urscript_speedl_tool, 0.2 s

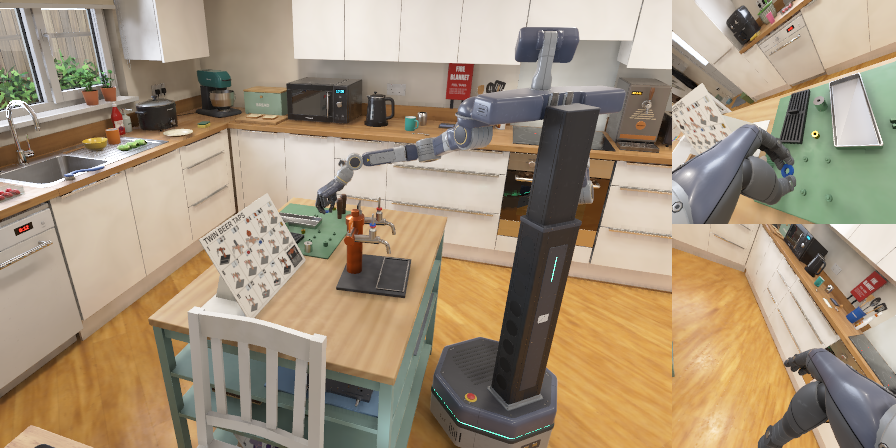R 951 622 1986, 0 100 0, -35 0 94, 96, tips 15 -12 123, 21 106 124, 4 106 125, -13 107 122, -28 104 102. L -42 745 1761, 0 100 1, 97 0 24, 12, tips 15 -32 124, 24 -58 126, 6 -60 125, -10 -42 56, -22 -42 51. Base. Camera 877, 0 42 91, 100 0 0

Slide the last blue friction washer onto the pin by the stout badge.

speedl(in_tool([0.000, 0.000, 0.000, 0.00, 0.00, 0.00]), a=5) # right
rq_move(0) # right
set_thumb([0.000, 0.000, 0.000]) # right
set_index([0.000, 0.000, 0.000]) # right
set_middle([0.000, 0.000, 0.000]) # right
set_ring([0.000, 0.000, 0.000]) # right
set_little([0.000, 0.000, 0.000]) # right
speedl(in_tool([-0.139, 0.066, -0.172, 0.00, -0.02, -0.73]), a=5) # left
rq_move(255) # left
set_thumb([0.000, 0.000, 0.000]) # left
set_index([0.000, 0.000, 0.000]) # left
set_middle([0.000, 0.000, 0.000]) # left
set_ring([-0.005, -0.004, -0.003]) # left
set_little([0.000, 0.000, 0.000]) # left
set_base([0.000, 0.000, 0.00])
